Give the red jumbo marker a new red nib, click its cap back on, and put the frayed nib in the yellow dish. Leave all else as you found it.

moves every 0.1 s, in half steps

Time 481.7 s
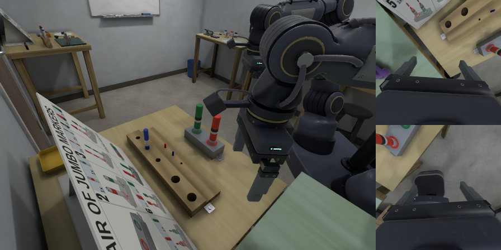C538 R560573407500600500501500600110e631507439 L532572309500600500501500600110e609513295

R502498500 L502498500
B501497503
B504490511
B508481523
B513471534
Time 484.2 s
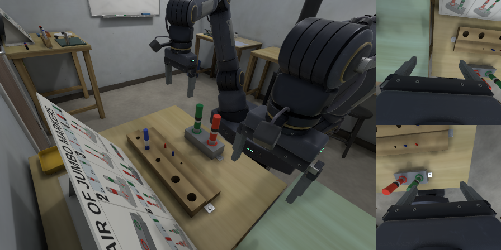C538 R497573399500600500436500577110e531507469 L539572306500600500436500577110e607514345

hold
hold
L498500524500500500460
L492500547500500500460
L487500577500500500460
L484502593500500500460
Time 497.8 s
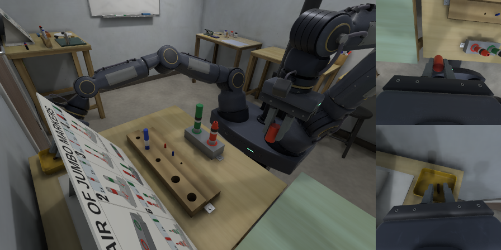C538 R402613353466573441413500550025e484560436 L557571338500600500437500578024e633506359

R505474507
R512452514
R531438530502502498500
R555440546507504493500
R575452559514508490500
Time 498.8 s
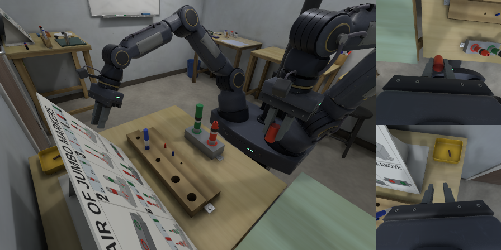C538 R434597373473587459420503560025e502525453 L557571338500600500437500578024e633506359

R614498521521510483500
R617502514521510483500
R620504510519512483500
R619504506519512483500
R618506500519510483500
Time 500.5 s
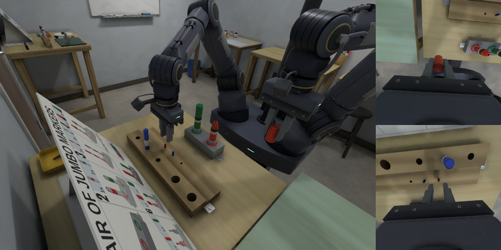C538 R489602366500600500437500577025e516519436 L557571337500600500437500577024e633506359

R499498504
hold
hold
hold
R498522500
R498544500
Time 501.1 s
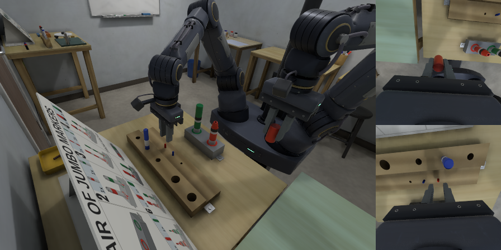C538 R488604367500600500437500577025e516519435 L557571337500600500437500578024e633506359

R498546502
R500532502
R500516502
hold
hold
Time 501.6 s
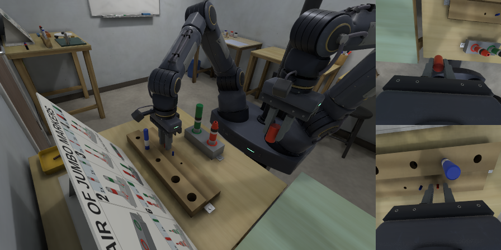C538 R488612367500600500437500577025e514521433 L557571337500600500437500578024e633506359

R502498500500500500476
hold
hold
hold
hold
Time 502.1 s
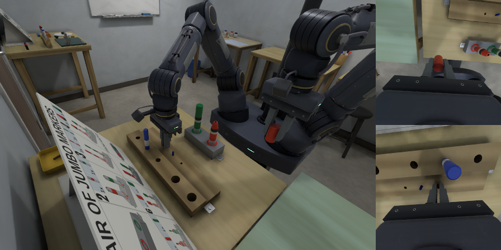C538 R488611366500600500437500577006e514521433 L557571337500600500437500578024e633506359

hold
R502498502
R502490502
R502478502
R502456502
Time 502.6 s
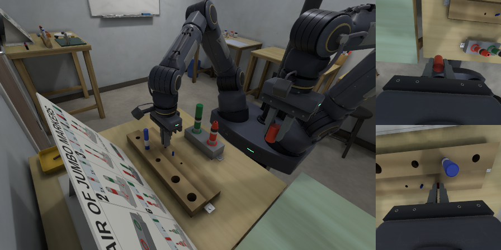C538 R488609367500600500437500578006e515521434 L557571337500600500437500577024e633506359

R508438501
R526420502
R550414502
R570422504
R586432507
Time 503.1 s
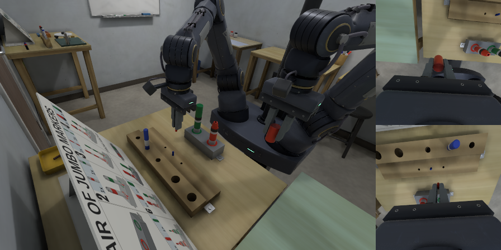C538 R499589367500600500437500578006e521515439 L557571337500600500437500578024e633506359

R594440508
R596448506
R594460506
R590472505
R568484504
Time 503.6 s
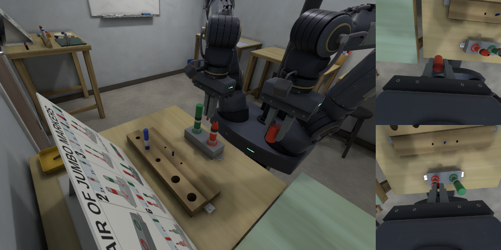C538 R523578368500600500437500577006e530509445 L557571337500600500437500578024e633506359

R548492504
R524496504
hold
hold
hold
R502502502
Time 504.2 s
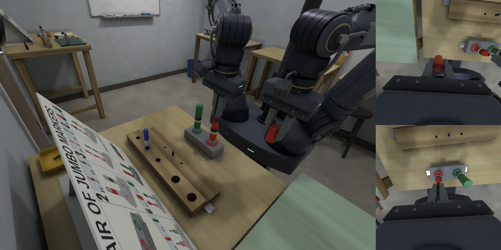C538 R527578368500600500437500578006e532508445 L557571337500600500437500578024e632506359

R503504505
R505506505
R505508505
R505508505
R503510505
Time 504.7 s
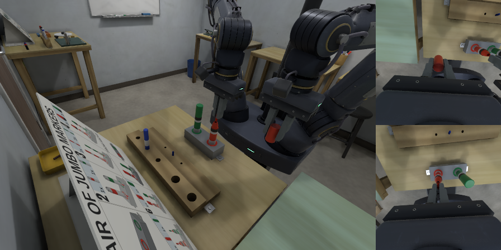C538 R528580369500600500437500577006e532508446 L557571337500600500437500578024e633506359

R502510502
R500510502
R500510502
R500512502
R502512502
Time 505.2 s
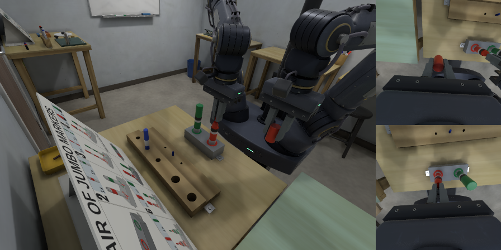C538 R528583369500600500437500577006e532508445 L557571337500600500437500578024e633506359

R502510502
R502510502
R500516502
R500520502500500500500
R500498502
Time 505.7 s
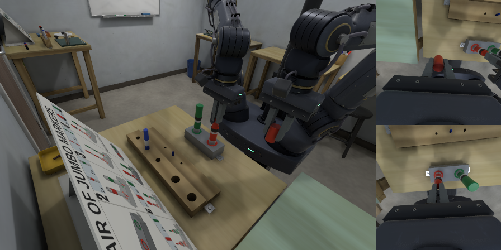C538 R528584369500600500437500578006e532508445 L557571337500600500437500578024e632506359

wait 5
R502494502
hold
R502492502
hold
hold
R502498502
hold
hold
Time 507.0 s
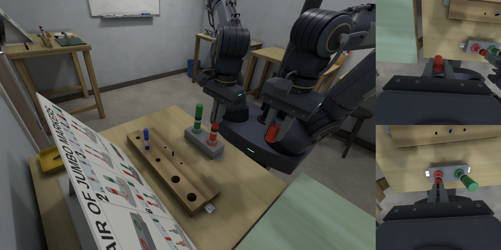C538 R528584369500600500437500578006e532508445 L557571337500600500437500578024e633506359

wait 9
R502498502500500500521
hold
hold
hold
hold
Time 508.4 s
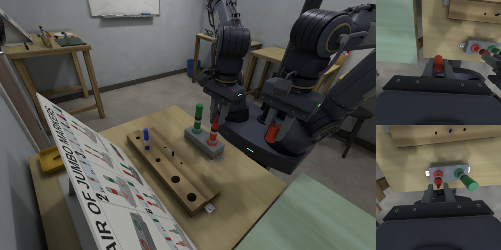C538 R529584369500600500437500577027e532508445 L557571337500600500437500578024e633506359

hold
R500496502
R500476502
R497452506 L499498504
R480442525 L487498518
R455452549500500500534 L470498535
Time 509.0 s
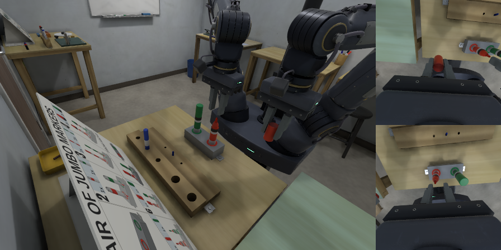C538 R526575372500600500437500577027e532508448 L555571339500600500437500578024e632506359

R435470570495500505500 L448500558
R426484579490500510500 L432500576
R423490580487500518500 L427500583
R422492576484500522500 L427500581
R425492572482500523500 L430502575
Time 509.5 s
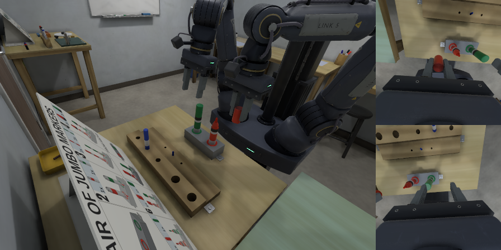C538 R506571392487598489437500577061e535506471 L538572359500600500437500577024e618506358

R430492567480500523500 L435504570
R445492551482500525500 L452512555
R464494532482500523500 L470518535
R481494517487500516500 L487526516
L497530504
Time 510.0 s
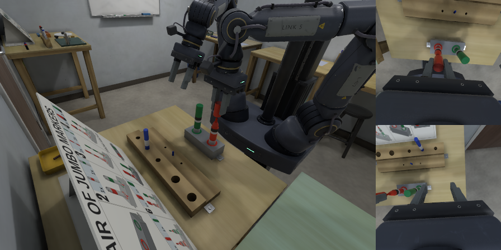C538 R495570402470592475437500577061e543508488 L528576369500600500437500578024e606508360

L502534498
L502534498
L504532501
L504530501
L502524500
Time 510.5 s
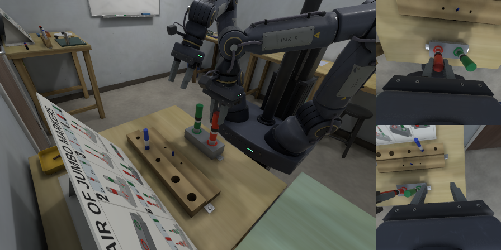C538 R495570402470592475437500577061e543508488 L528585369500600500437500577024e604508360

L502518500
L502516500
L502514500
L502514500
L500514500
L502508500
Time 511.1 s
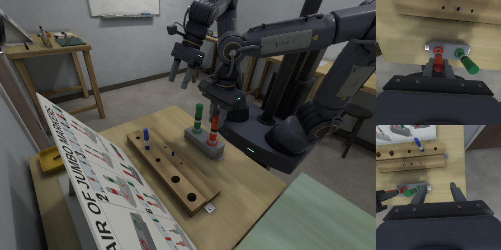C538 R495570402470592475437500577061e543508488 L528587369500600500437500577024e603508359

L502498500
L502496500
hold
hold
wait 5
L502496500500500500520
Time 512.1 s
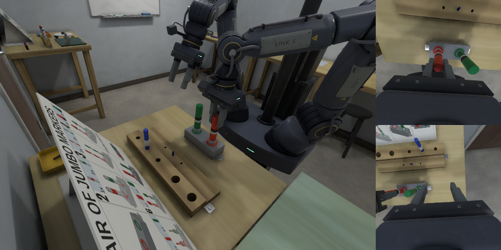C538 R495570402470592475437500577061e543508488 L528587369500600500437500577024e604508360

hold
hold
hold
hold
hold
L502488500
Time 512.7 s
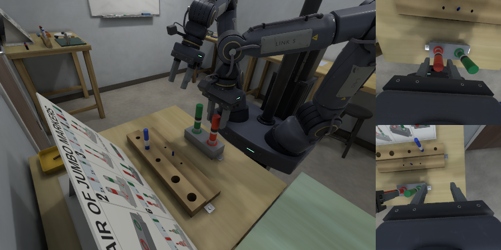C538 R495570402470592475437500577061e543508488 L528587369500600500437500577044e604508360

L502466500
L508438501500500502536
L522416504
L542416503
L568436505
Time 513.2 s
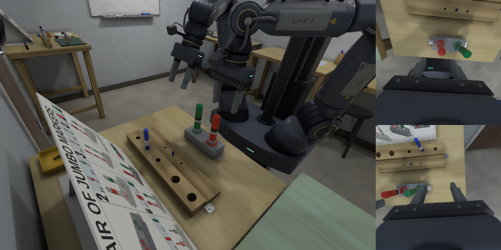C538 R495570402470592475437500577061e543508488 L534569369499600500437499577069e611507361

L576460505
L562476504
R502500500 L538486502
L518494501
L506498501
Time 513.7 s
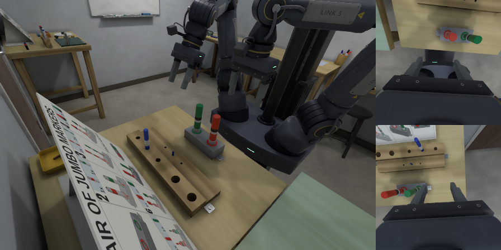C538 R495570402470592475437500577061e543508488 L545565370499600500437500577080e623505361

R502498500
hold
hold
hold
hold
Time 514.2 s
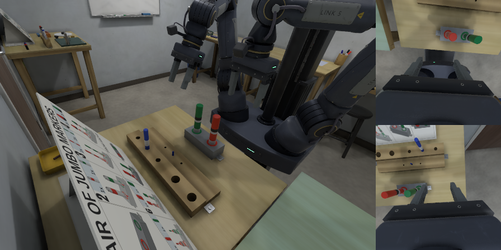C538 R495570401470592475437500577061e543508488 L545565370499600500437500577080e623505361

hold
hold
hold
hold
hold
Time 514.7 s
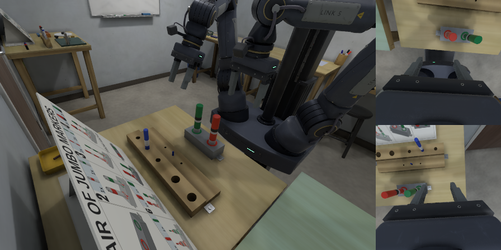C538 R495570401470592475437500577061e543508488 L545565370499600500437500577080e623505361

done
